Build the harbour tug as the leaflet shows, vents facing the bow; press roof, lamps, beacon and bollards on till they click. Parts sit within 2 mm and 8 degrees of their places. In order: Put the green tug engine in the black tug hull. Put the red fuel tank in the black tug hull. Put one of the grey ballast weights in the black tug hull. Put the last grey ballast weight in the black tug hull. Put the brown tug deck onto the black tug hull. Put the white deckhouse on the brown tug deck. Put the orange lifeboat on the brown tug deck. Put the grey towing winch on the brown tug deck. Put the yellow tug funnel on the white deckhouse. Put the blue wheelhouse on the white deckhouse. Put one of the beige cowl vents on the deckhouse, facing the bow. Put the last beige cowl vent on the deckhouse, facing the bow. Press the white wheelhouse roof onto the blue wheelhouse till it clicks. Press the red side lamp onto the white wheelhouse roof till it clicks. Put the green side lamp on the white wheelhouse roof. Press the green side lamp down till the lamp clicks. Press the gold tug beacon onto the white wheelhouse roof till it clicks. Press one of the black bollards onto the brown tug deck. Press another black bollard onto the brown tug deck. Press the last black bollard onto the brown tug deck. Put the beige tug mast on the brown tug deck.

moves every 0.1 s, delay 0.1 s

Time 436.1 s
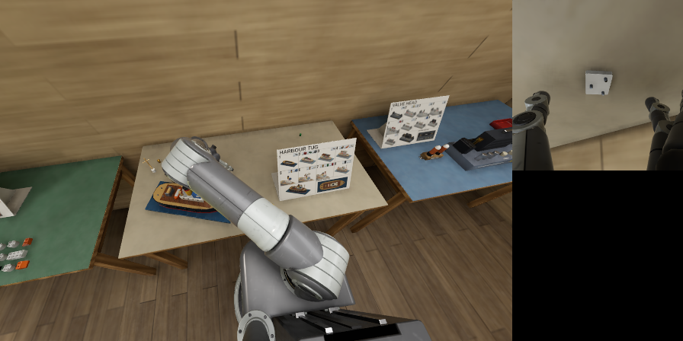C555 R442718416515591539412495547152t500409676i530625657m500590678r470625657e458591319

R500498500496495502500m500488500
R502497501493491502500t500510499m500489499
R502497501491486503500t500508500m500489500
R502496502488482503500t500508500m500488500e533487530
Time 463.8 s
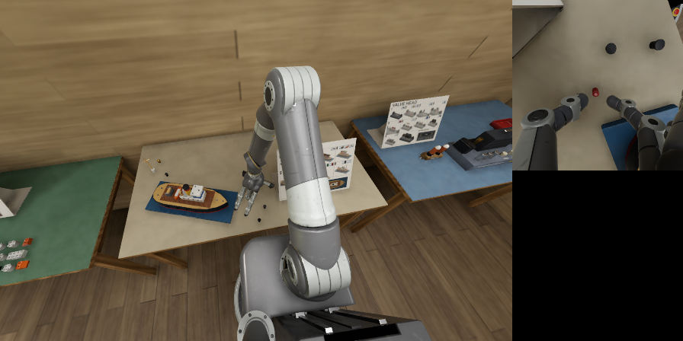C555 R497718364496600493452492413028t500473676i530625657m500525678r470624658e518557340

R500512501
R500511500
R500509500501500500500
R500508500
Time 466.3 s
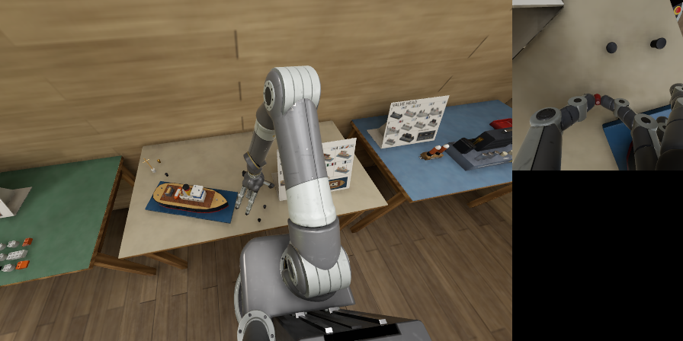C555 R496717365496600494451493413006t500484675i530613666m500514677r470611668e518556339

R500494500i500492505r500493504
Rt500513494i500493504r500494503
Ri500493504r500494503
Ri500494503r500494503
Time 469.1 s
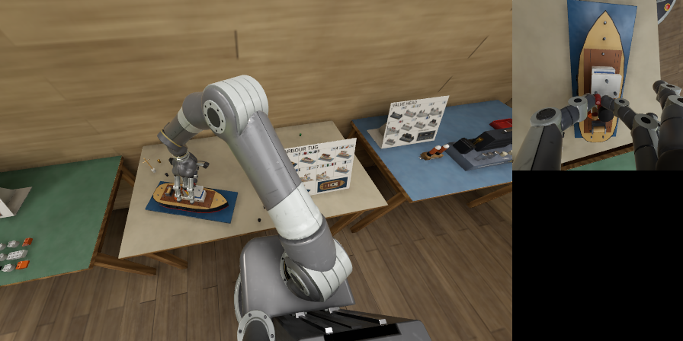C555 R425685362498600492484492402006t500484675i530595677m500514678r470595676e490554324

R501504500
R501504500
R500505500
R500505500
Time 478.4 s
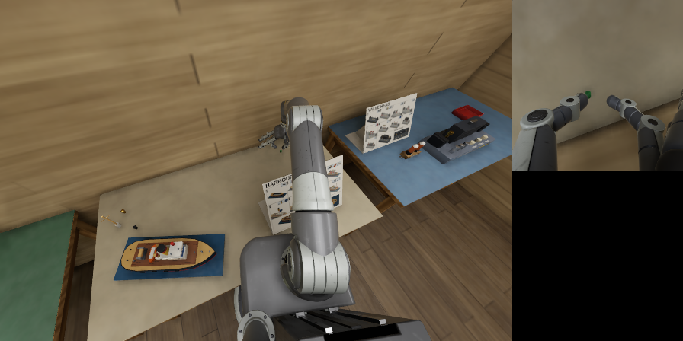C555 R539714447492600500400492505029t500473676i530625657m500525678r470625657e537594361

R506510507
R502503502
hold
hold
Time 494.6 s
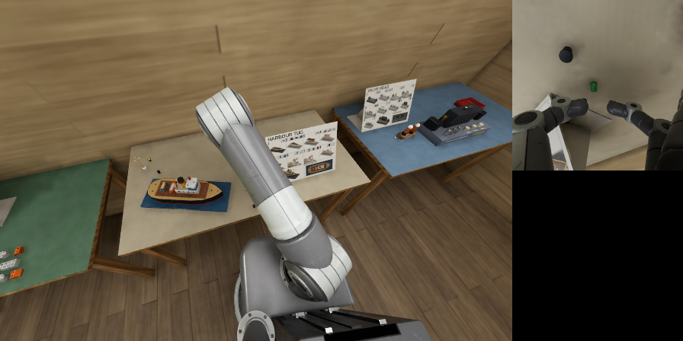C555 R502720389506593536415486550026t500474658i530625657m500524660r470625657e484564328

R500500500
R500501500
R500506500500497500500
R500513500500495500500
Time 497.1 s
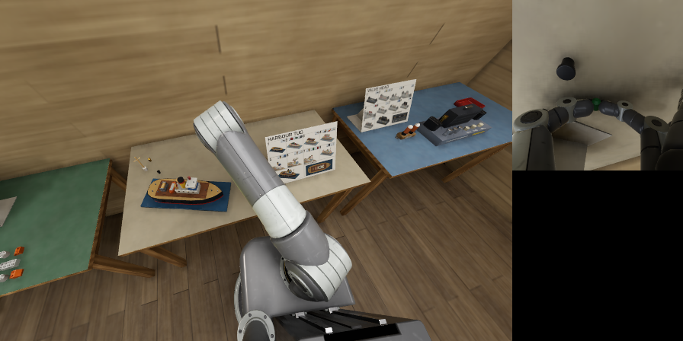C555 R503730389503593537411486544006t500482658i530625657m500512661r470625657e479575332

Rt500501499i500494505m500496497r500494505
Ri500493506r500493506
Rt500502500i500492506m500495498r500492506
Ri500492506r500492506
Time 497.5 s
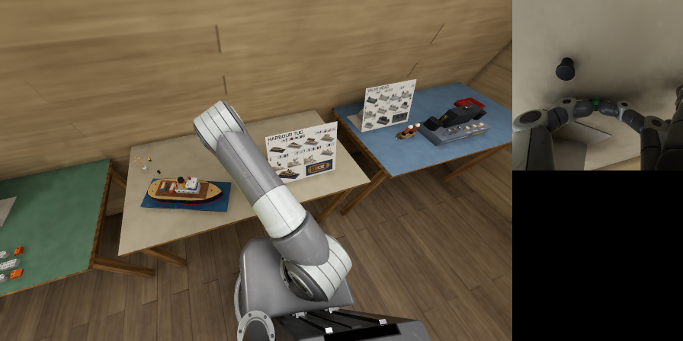C555 R503730389503593537411486544006t500482657i530619662m500511660r470619662e479575332

Ri500492506r500492506
R500500500i500492505r500492505
R500497500i500492505m500496498r500492505
R500494500
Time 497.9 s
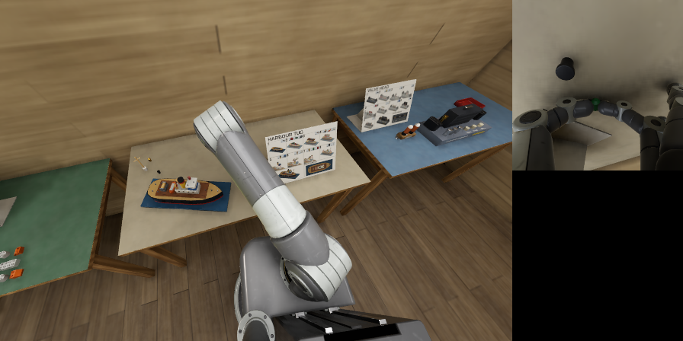C555 R503730389503593537411486544005t500482657i530609669m500510660r470609669e479575332

R500490499m500497499
R500488499i500501499r500501500
R500488500i500503498r500503498
R500488501i500504498r500503498
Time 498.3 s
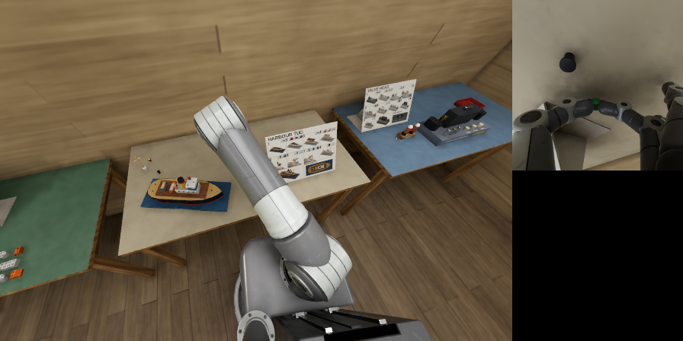C555 R503725389503593537411485544005t500482658i530606670m500510660r470607670e481571331

R500489500
R500493500
R500497500i500501499r500502499
hold
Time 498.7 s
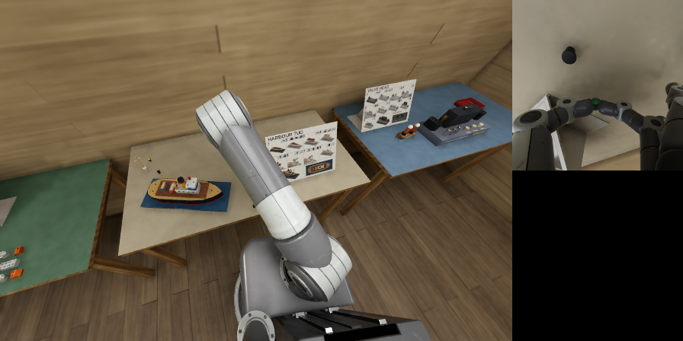C555 R503722389503593537411485544005t500482658i530610669m500510660r470609669e483566330

hold
hold
R498493498
R494485496499501501500
R488480494496505502500
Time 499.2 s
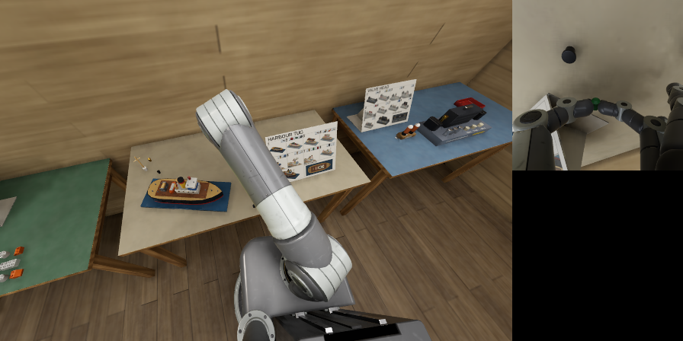C555 R502720389503593537411486544005t500482658i530610668m500510660r470610668e483565329

R483479494493510503500
R479479495491513505500
R476481494489514507500
R475482494488516509500e550488513
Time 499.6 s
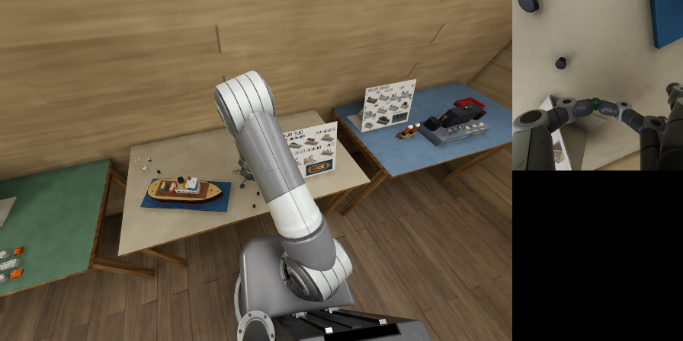C555 R495712386503596528419486556005t500482658i530610668m500510660r470610668e497554328

R474483494487518511500t500503499i500498501r500498501e544494512
R472485493487520512500i500496502m500496498r500497502e541498513
R473487493488520513500t500504498i500495503r500496503e538501512
R474488493489520515500i500496503m500495498r500495503e536503511
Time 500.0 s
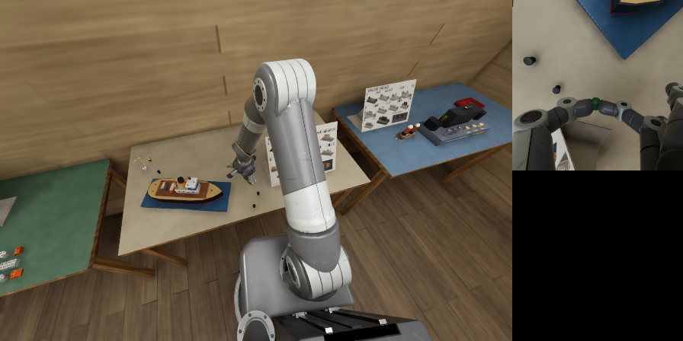C555 R483704383494599512439487578005t500482658i530608669m500511660r470609669e515550333

R475489493490521517500i500496502r500497502e535504511
R476490494491521517500i500497502e536505510
R476491494493521518500r500499500e537507509
R476492493494521519500e540509509
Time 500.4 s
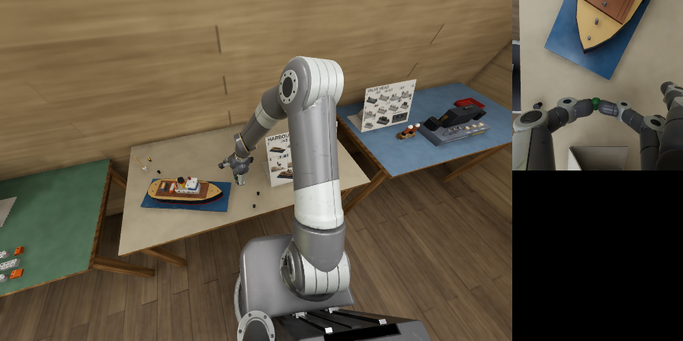C555 R472699379474597503469489594005t500482658i530603672m500511661r470605671e528551336

R476492492496521519500e543512510
R476492492498521519500r500499501
R475492492499522519500
R475493491501522519500
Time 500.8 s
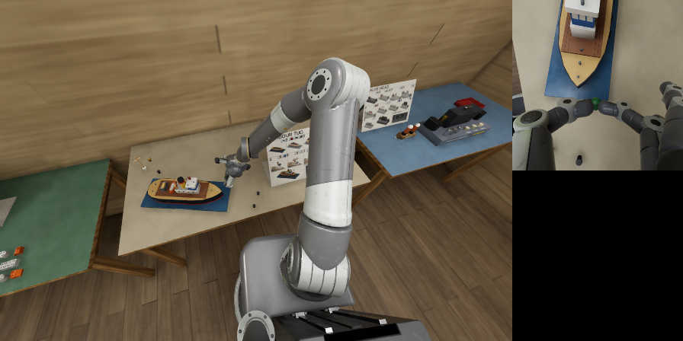C555 R461695376451587509503491600005t500482658i530603672m500511661r470604672e544555340

R475493491503521519500
R475493491504520519500
R475493492505519517500
R475493492506519516500
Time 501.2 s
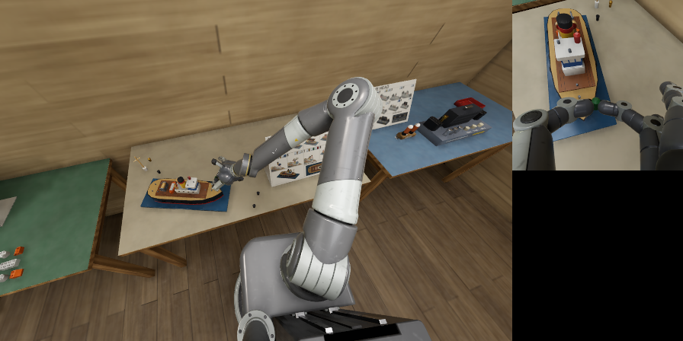C555 R449692373436571529536493593005t500482658i530603672m500511661r470603673e562572348

R474494491507518514500
R474494491507517513500
R474495491508516512500
R473495491508515511500
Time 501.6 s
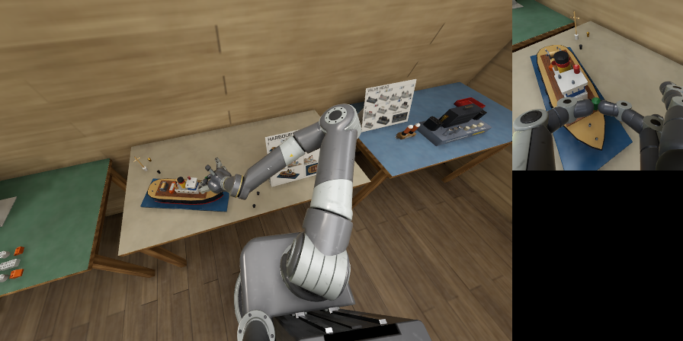C555 R438688370434554552560495580005t500482658i530603672m500511661r470603673e562596357

R471495491508515510500
R466496490509515509500
R464499488509513508500
R470505489506508505500
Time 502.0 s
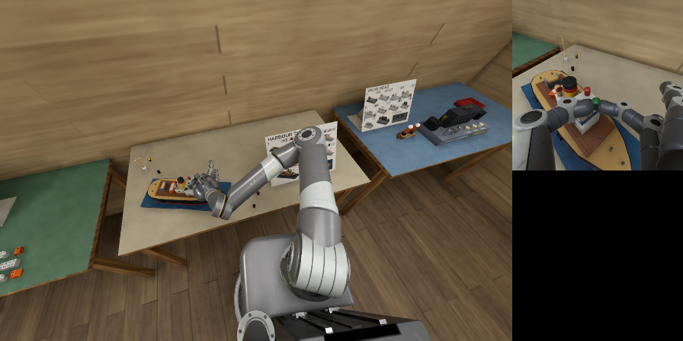C555 R425686367441538571576497565005t500482658i530603672m500511661r470603673e546624363

R480508493
R491505497m500496498r500501499
Rt500503499i500502499m500497498r500502498
Ri500504497r500504497
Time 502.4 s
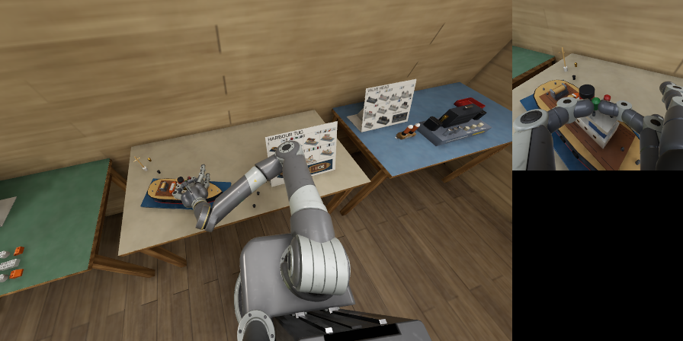C555 R416688364445532577581497559005t500482658i530603672m500511661r470603673e534637362

Ri500505497r500505497
R500501500t500502499i500505497r500505497
R500503499500500501500
R500504499501500501500
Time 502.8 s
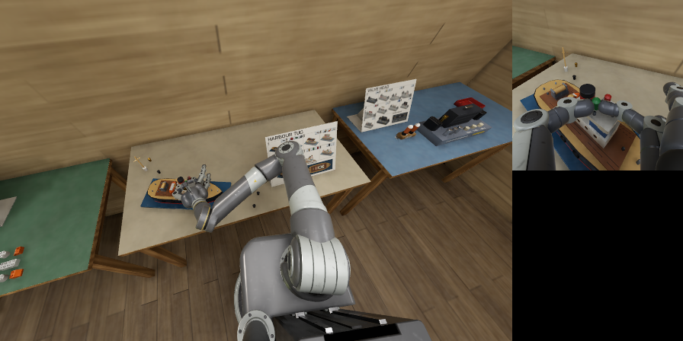C555 R416688364445531577581497559005t500483658i530608669m500511661r470608670e533637362

R500505500501500501500
R500505500
R500505500
R500505500
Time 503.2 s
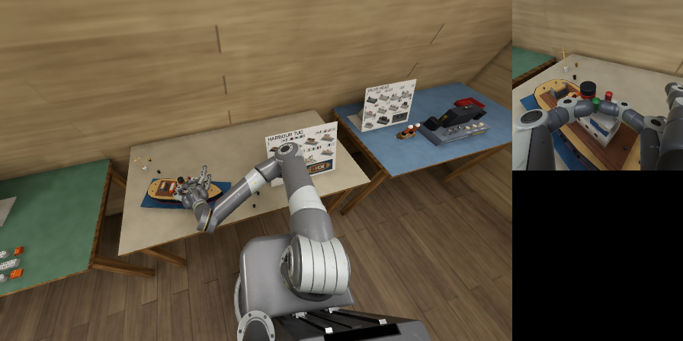C555 R416690363444530578581498559005t500483658i530609669m500511661r470609668e533639362

R500504500
R500503500
hold
hold
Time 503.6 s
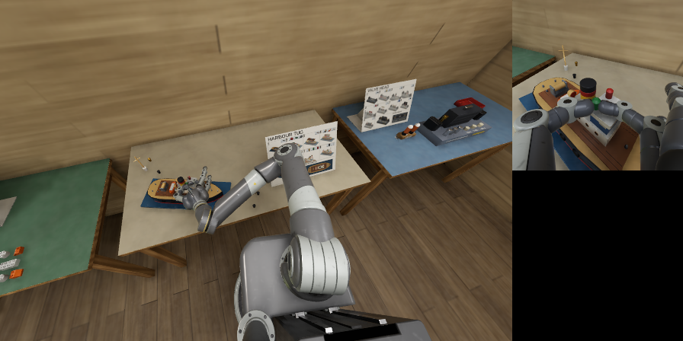C555 R416692364444530578581498559005t500483658i530609669m500511661r470609668e533640361

R500500500i500501499r500501499
Rt500501499i500501500m500498499r500501500
Rt500499500i500499500m500501500r500500501
Rt500498500i500499501m500502500r500499501
Rt500497500m500503500
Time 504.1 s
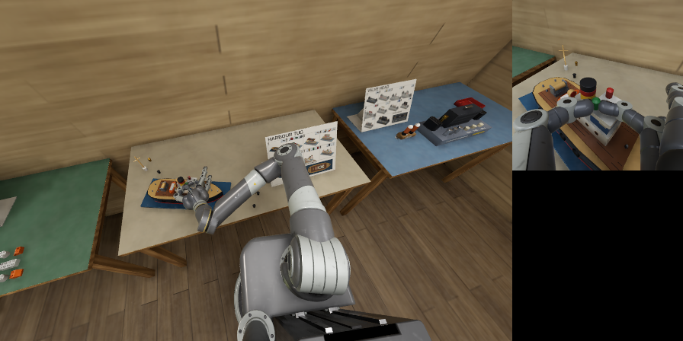C555 R416692364444530577581498559006t500482658i530609669m500512661r470611668e533640361

Rt500495500i500501499m500505500r500500499
Rt500493500i500508494m500510500r500508494
Rt500496500i500512491r500512491
R501499498i500512491r500512491
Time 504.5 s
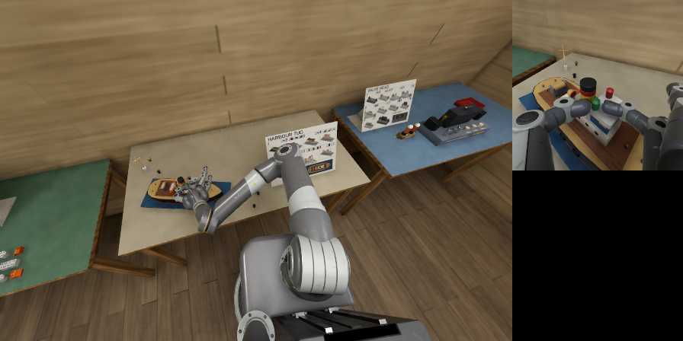C555 R416692364444530577581498559018t500477658i530613666m500518661r470613666e533640361

R503498495i500508493r500509493
R506497492i500505496m500501499
R508496490m500500499
R509495487r500501499
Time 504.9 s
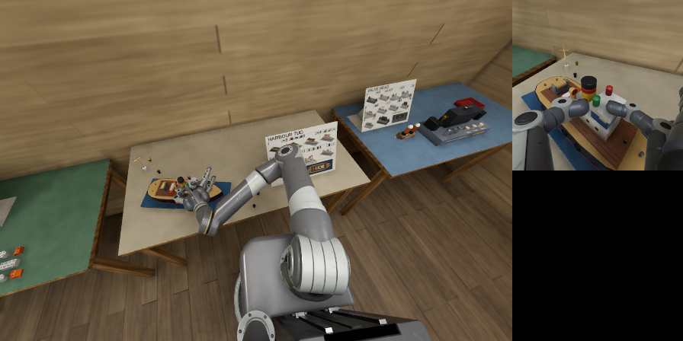C555 R418691361444530577581498559023t500476658i530624658m500522660r470624658e534641361

R510493485
R510490486
R509486489
R505481493
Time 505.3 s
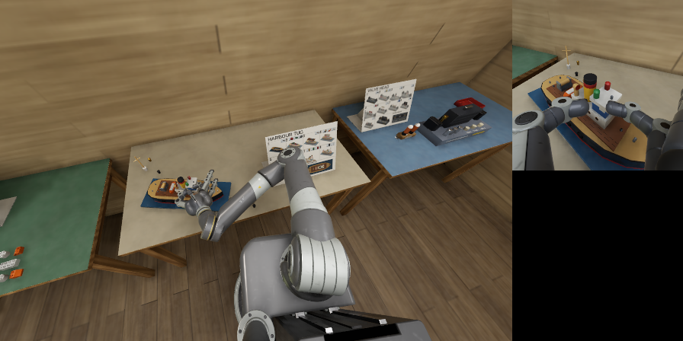C555 R422687355444530577581498559023t500476658i530624657m500522660r470624657e536644360

R501479497
R500480500
R500484501
R500490501
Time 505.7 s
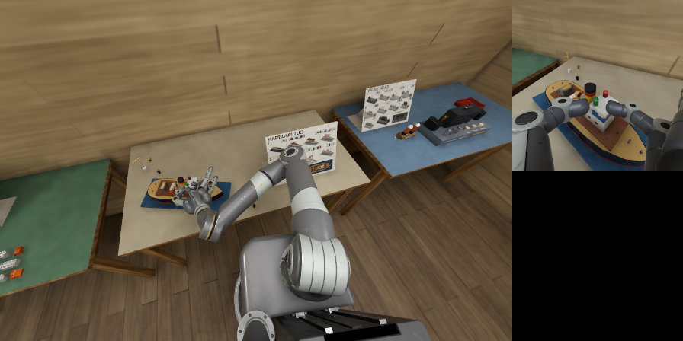C555 R423679354444530577581498559023t500476658i530624657m500522660r470624657e538643361

hold
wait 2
Rt500498503m500503503
Rt500484513m500517513
Rt500460521m500542520
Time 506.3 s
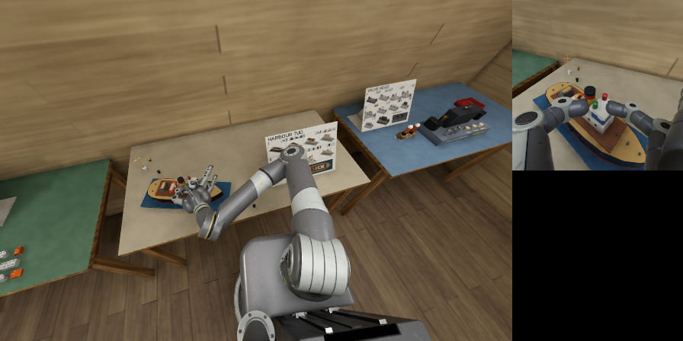C555 R423677354444530577581498559024t500475658i530624657m500523660r470624657e538642361

Rt500444517m500555516
Rt500449507m500550505
Rt500466498
Rt500482496m500514497
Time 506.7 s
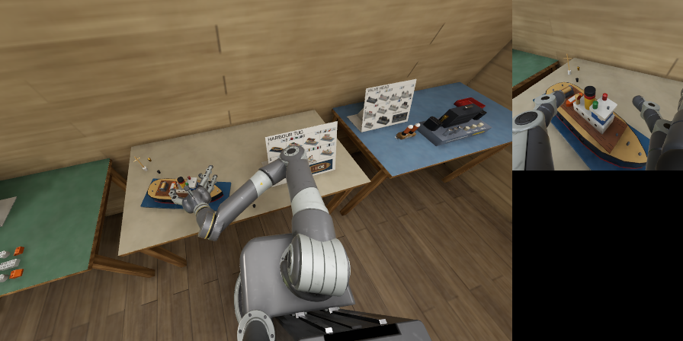C555 R423677354444530577581498559128t500425680i530624657m500577681r470624657e538642361

hold
Rt500496498
Rt500507500m500491500
R500499500t500511500m500488500
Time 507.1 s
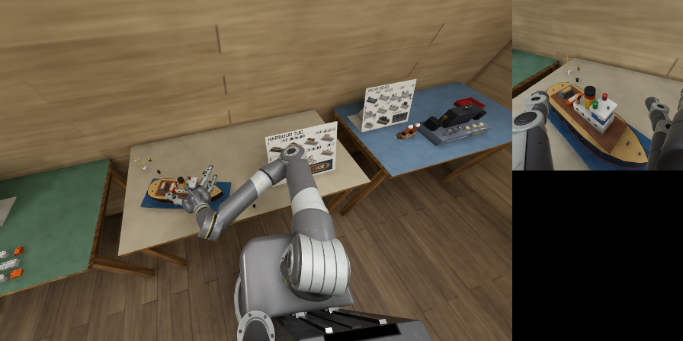C555 R423677354444530577581498559152t500408676i530624657m500590678r470624657e538642361

Rt500511500m500489500
Rt500509499m500490499
Rt500507499m500489499
Rt500507499m500489499
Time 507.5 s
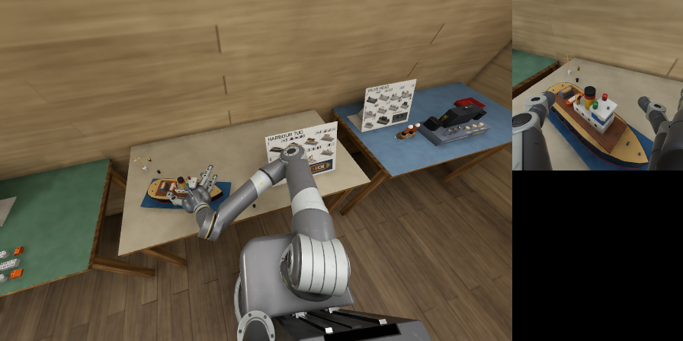C555 R423677354444530577581498559133t500420677i530624657m500577678r470624657e538642361

Rt500507500m500488500
Rt500507500m500487501
Rt500507500m500487501e494486503
Rt500508500m500488500e488471506
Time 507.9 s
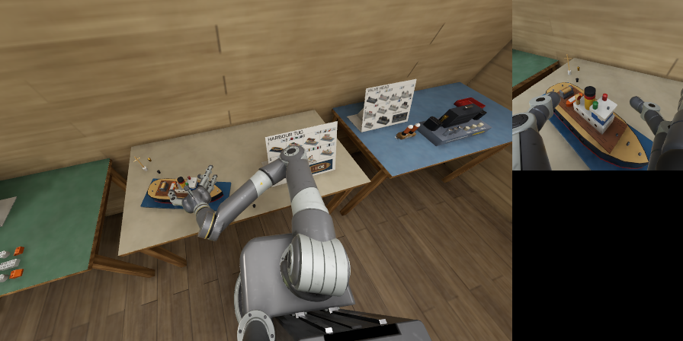C555 R423677354444530577581498559110t500428676i530624657m500562678r470624657e538642361

Rt500509500m500489500e485466506
Rt500509500m500489500e484467504
Rt500510500m500488500e482465502
Rt500510500m500488500e480463500
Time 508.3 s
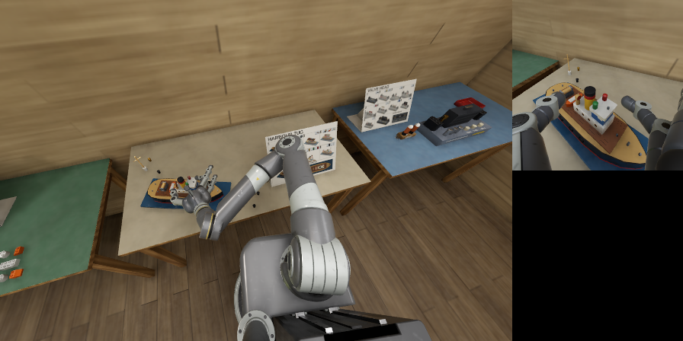C555 R423677354444529578581498559087t500437676i530624657m500548678r470624657e532629363

Rt500510500m500488500e479464499
Rt500509500m500488500e473454497
Rt500511500m500488500e464438494
Rt500511500m500494500
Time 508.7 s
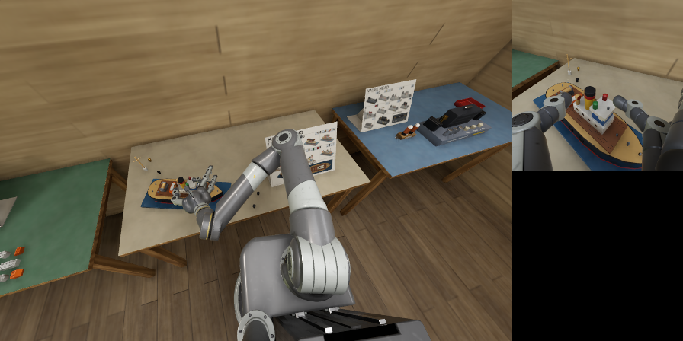C555 R423677354444530578581498559063t500447676i530624657m500534678r470624657e529624363

Rt500512500m500495500
Rt500512500
Rt500512500
Rt500513500e471449497
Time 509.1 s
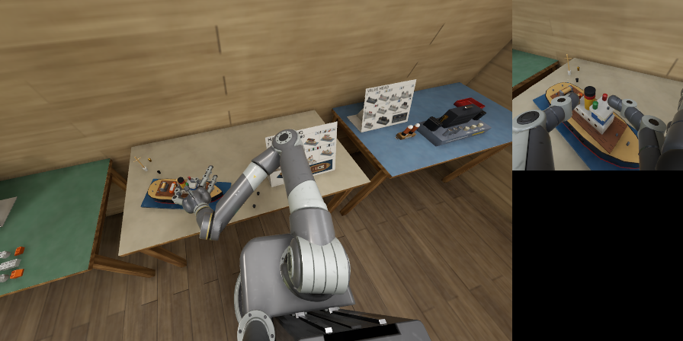C555 R423677354444530578581498559043t500460676i530624657m500526678r470624657e530624363

Rt500504499i500499501m500493498r500499501e441401484
Rt500503500i500501499m500500499r500501500e426388463
Rt500504499i500499500m500495499r500500501e427399449
Rt500504500i500501499m500503501r500500499e441419451
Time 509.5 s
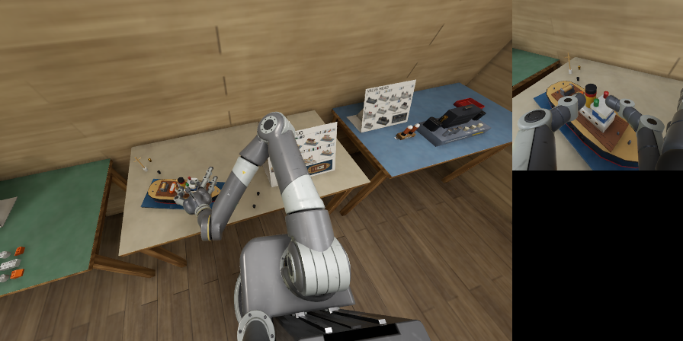C555 R423679353443530577580498560029t500469676i530624658m500522677r470624657e514598359

Re458446459
Rr500501499e474470471
Re478479475
Re478480474
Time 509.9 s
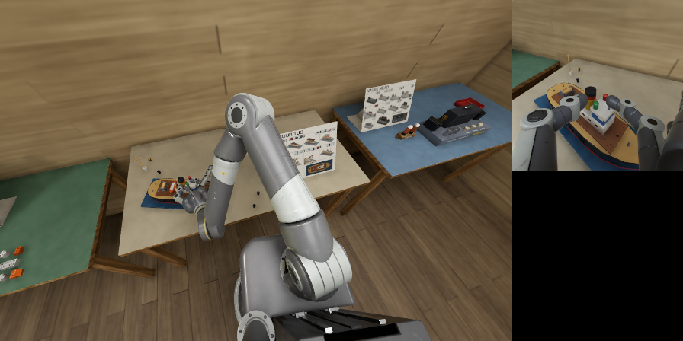C555 R423677354444529577581498559028t500472676i530625656m500524678r470624657e495574343

Re479482474
R500500499e480484474
Re481486474
Re483487474
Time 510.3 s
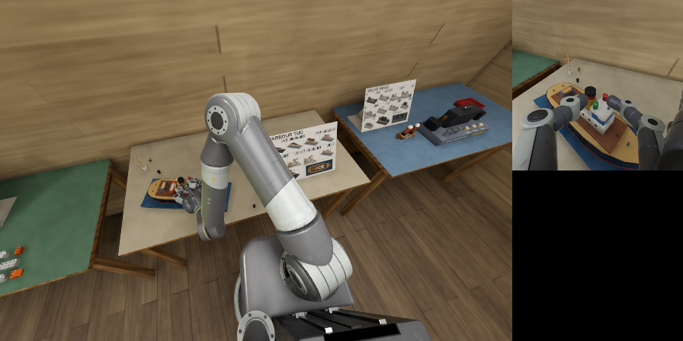C555 R423677354444529577581498559028t500473676i530625657m500525678r470625657e486566332

Re483489473
Re483490473
Re484491474
Re485493474
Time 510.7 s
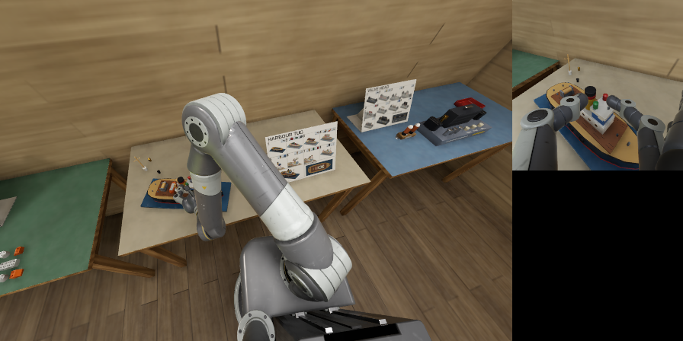C555 R423677354444530577581498559028t500473676i530625657m500525678r470625657e478561321

Re485494473
Re486495474
hold
hold
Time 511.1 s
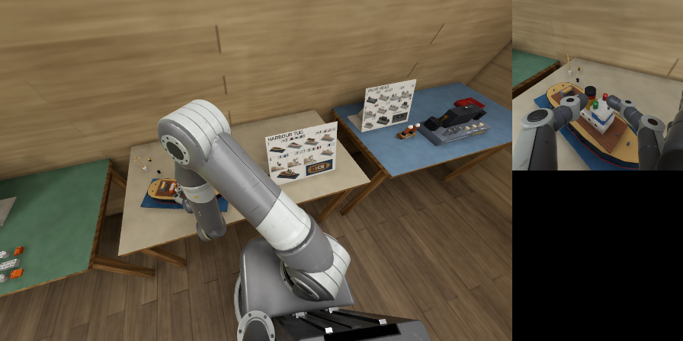C555 R423677354444530577581498559028t500473676i530625657m500525678r470625657e472559309

hold
hold
hold
R500498501498499498500
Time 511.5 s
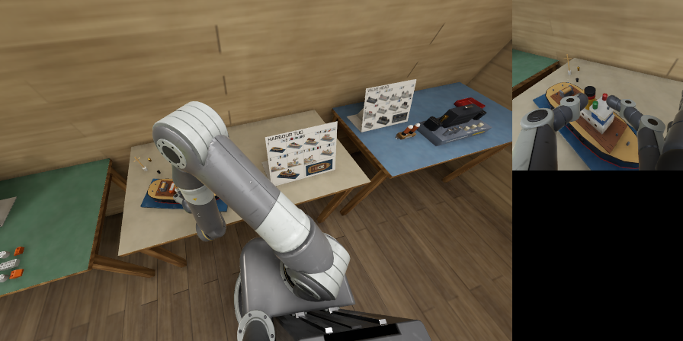C555 R423677354444530578581498559028t500473676i530625657m500525678r470625657e472559309

R499496502495498496500
R499495503494496495500
R499495503493494494500
R499495504492492493500
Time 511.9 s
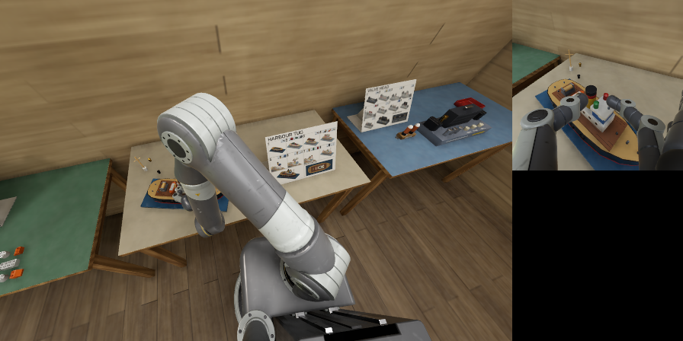C555 R422676354443537574579497562028t500473676i530625657m500525678r470625657e477553308

R499495504492491492500
R498496504491491491500
R497497504491492491500
R498497504491493490500
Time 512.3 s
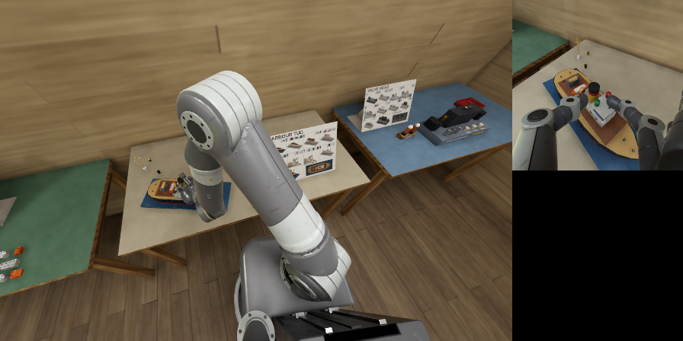C555 R421675356440551562570497571028t500473676i530625657m500525678r470625657e488544307

R498497504491494489500
R497497504491497488500
R497499504491499488500
R496499504491500488500
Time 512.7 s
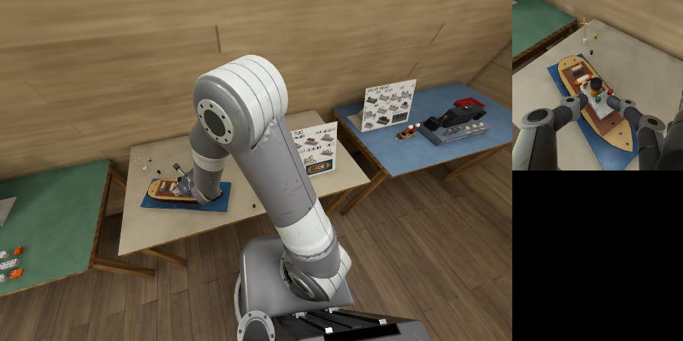C555 R420674357445568550564495577028t500473676i530625657m500525678r470625657e495538303

R497500505490501488500
R496500504490501488500
R496501503491500488500
R495502503491500488500
